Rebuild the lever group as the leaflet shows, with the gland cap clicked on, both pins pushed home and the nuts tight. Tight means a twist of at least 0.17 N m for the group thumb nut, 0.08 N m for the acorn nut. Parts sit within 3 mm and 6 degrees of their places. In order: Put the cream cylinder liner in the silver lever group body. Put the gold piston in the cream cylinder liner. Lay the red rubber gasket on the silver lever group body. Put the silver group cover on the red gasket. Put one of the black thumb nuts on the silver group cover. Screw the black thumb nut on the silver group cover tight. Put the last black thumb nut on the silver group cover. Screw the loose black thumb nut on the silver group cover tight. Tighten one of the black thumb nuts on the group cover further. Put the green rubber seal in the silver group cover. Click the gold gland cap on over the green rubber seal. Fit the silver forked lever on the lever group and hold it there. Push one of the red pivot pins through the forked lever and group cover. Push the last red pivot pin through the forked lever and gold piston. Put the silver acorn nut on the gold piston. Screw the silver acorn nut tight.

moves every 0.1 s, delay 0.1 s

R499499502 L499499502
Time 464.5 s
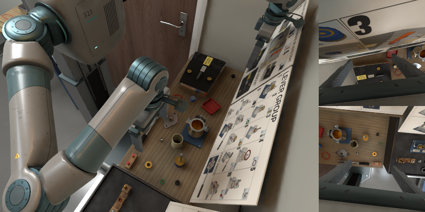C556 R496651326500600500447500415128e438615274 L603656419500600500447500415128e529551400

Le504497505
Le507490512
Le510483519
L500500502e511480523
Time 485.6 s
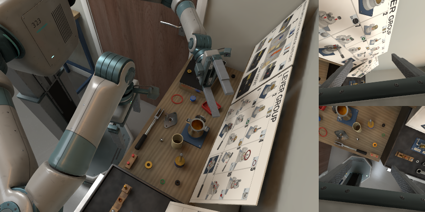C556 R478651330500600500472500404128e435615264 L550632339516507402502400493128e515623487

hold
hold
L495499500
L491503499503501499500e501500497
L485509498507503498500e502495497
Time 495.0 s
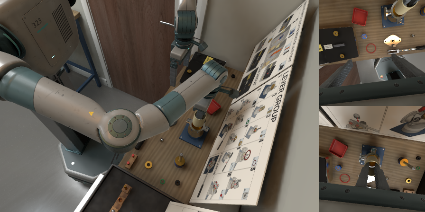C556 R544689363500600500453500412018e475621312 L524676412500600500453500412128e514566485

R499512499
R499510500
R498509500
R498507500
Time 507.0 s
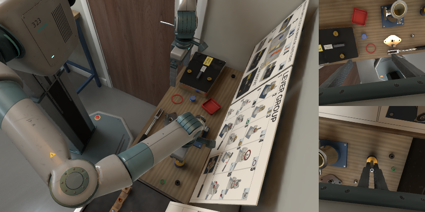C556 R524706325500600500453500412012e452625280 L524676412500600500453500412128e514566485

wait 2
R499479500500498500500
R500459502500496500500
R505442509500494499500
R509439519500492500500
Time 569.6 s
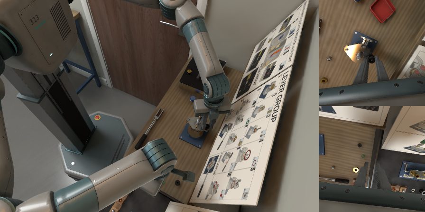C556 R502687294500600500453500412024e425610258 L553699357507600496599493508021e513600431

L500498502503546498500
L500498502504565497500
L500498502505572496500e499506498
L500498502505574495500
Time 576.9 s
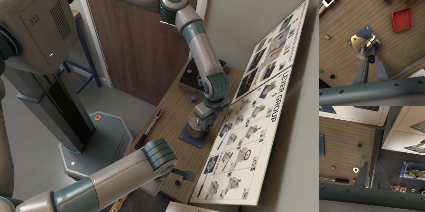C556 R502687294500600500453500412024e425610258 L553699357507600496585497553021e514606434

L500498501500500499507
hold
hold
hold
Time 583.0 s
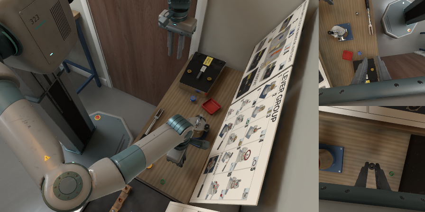C556 R525709324511599494453500412021e450625279 L517649413500600500412500547028e510561496

R513469564
R513470564
R513470564
R513473563
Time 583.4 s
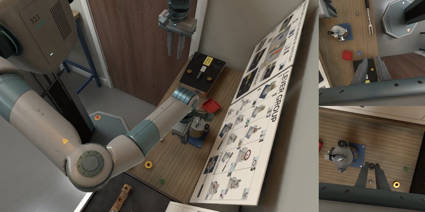C556 R530699345511599494453500412021e461622290 L517649413500600500412500548028e510561496

R511484556
R509497545
R505504528
R502504514
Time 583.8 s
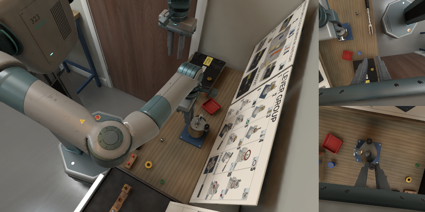C556 R534693364510599494453500412021e470620304 L518649414500600500412500548028e510561496

hold
hold
hold
hold
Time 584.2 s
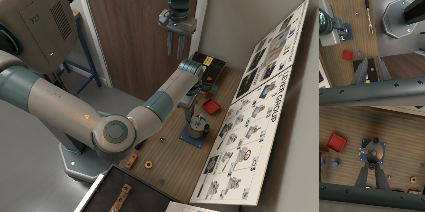C556 R535694367511599494453500412021e472621307 L517649413500600500412500548028e510561496

hold
hold
R499500498
hold
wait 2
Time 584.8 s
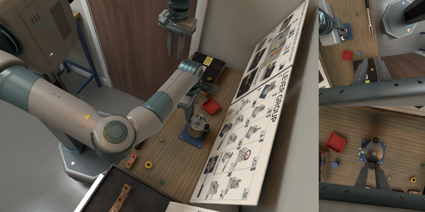C556 R535695367511599494453500412021e472621307 L517649414500600500412500547028e510561496

hold
R499502500
R499504500
R499507500
R499507500
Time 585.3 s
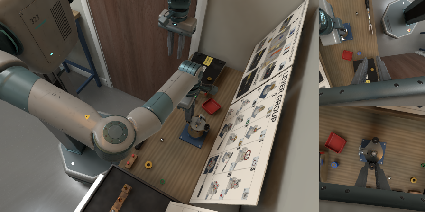C556 R535696367511599494453500412021e472621307 L517649414500600500412500547028e510561496

R498507500
R498506500
hold
hold
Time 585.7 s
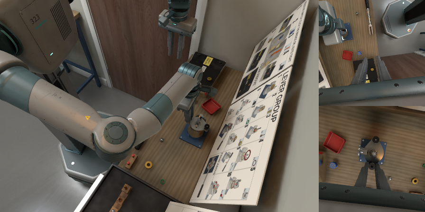C556 R535698367511599494453500412021e471622307 L517649414500600500412500548028e510561496

R499500499
hold
hold
R499500499500500500515
R499500499500500500507
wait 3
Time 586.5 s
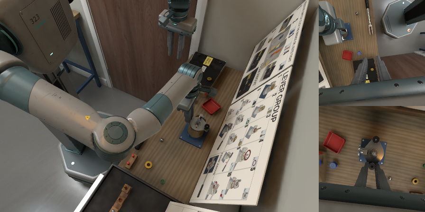C556 R535698367511599494453500412028e471623307 L517649414500600500412500548028e510561496

hold
R498498500502500503500
R498498500505500509500
R499498500505489511500
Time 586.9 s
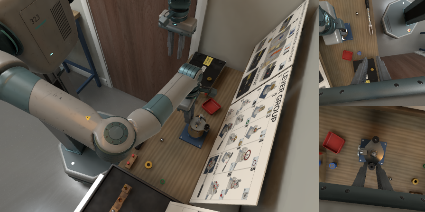C556 R535699367510599495453500412028e471623307 L518649413500600500412500548028e510561496

R499498500503470509500
R499498500501452504500
R499498500501441501500
R498499500500437500500
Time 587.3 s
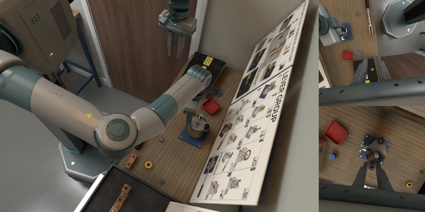C556 R535698367500600500476500403028e473621309 L518649414500600500412500547028e510561496

R498499499500436500500
R498499499500447500500
R499499500500466500500
hold
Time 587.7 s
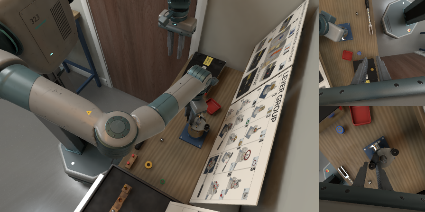C556 R535698367500600500544500410028e473619309 L517649414500600500412500548028e510561496

hold
hold
hold
R498499499500500500491
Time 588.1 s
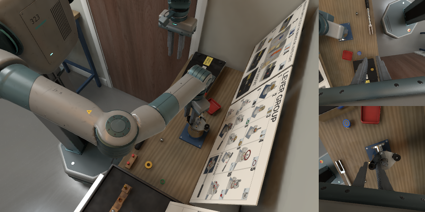C556 R535698367500600500556500417028e473618309 L517649414500600500412500547028e510561496

hold
R499499499500500500491
hold
hold
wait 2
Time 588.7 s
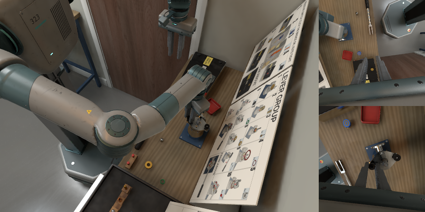C556 R535698367500600500556500417021e473618309 L517649414500600500412500548028e510561496

R499500499500504500500
R499500499500523500500
R499500499500545500500
R499500499500563500500
R499500499500571500500e498513503
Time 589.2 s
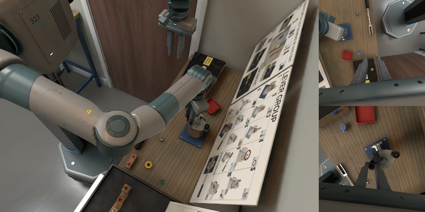C556 R535698367500600500538500408021e473619309 L517649414500600500412500547028e510561496

R499500499500573500500
R499500499500574500500
R499500499500574500500
R499500499500574500500
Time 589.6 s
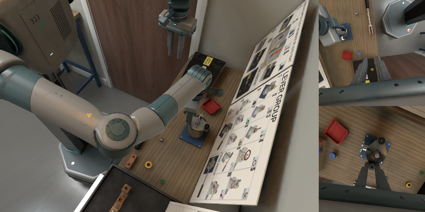C556 R535698367500600500461500408021e472622309 L517649414500600500412500548028e510561496

R499500499500574500500
R499500499500574500500
R499500499500574500500
R499500499500574500500e497516506
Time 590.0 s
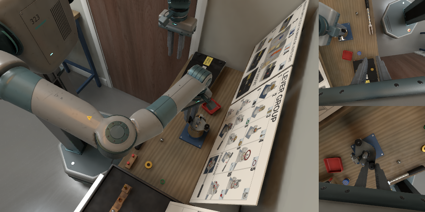C556 R535698367500600500406500467021e472625310 L517649414500600500412500548028e510561496

R499500499500574500500
R499500499500574500500
R499500499500574500500
R499500499500574500500
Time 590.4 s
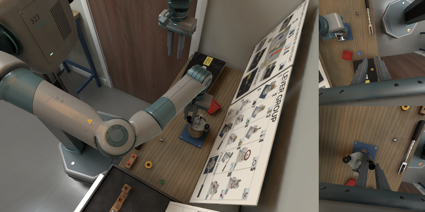C556 R535698367500600500412500547021e471630311 L517649414500600500412500547028e510561496

R499499499500574500500
R499499499500574500500
R499499499500574500500e496518509
R499499499500574500500
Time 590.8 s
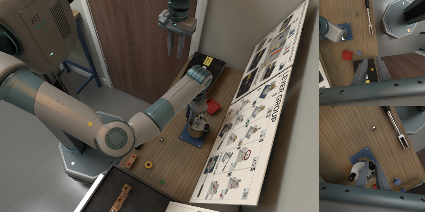C556 R535698367500600500475500597021e469634312 L517649414500600500412500548028e510561496

R499499499500574500500
R499499499500574500500
R499499499500574500500
R499499499500574500500
